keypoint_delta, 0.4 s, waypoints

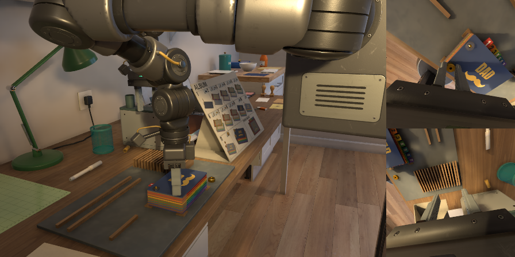R -152 221 975, 0 100 0, -90 0 43, 50. L -48 349 665, 0 100 0, -2 0 100, 19. Base. Camera 422, -1 29 96, 100 2 0

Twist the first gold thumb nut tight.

R500500500 L501501501500500511499500487 B500500500
